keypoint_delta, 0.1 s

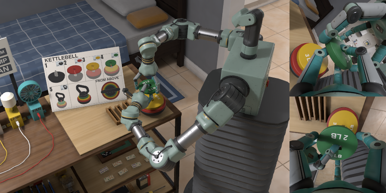R -24 1175 1462, 0 100 0, 99 0 15, 105, tips 0 -62 147, 51 29 147, -53 31 146. L -32 1188 1456, 36 4 93, 11 -99 0, 1, tips 0 13 145, 3 -6 145, -6 -3 146. Base. Camera 2202, -3 65 76, 100 4 0

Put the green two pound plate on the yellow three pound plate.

R501500500516499503482499497t500520500i471484496m530482496 L500499500503466499496531499t500474483i469522468m532519468 B500500500
